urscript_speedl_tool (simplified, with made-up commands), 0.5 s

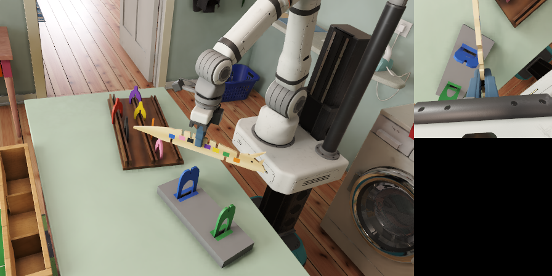R 75 572 781, 0 100 0, 31 0 95, 6. Camera 770, 10 58 81, 99 -16 0

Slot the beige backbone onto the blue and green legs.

speedl(in_tool([-0.073, -0.089, -0.003, -0.01, -0.01, 0.71]), a=5)
rq_move(255)
